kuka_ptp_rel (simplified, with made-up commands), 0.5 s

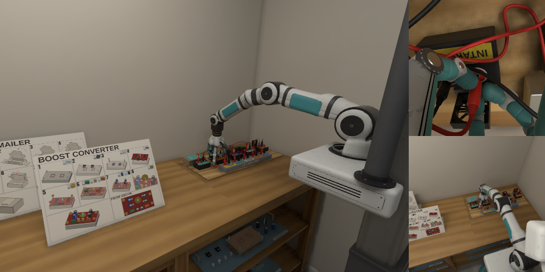R joints -1 73 50 -9 51 -19, 799 -18 52, 11 -12 -99, 90 43 5, 10, tips 0 -12 132, 102 -33 138, 8 10 132, -8 11 132, -102 -33 138. Torso joints 814. Base. Camera -201 865 570, 76 -59 -28, -61 -79 4

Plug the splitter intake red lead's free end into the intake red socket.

PTP_REL {A1 0.16, A2 0.21, A3 -0.34, A4 0.77, A5 0.13, A6 -0.67}
GRIP(8.3)
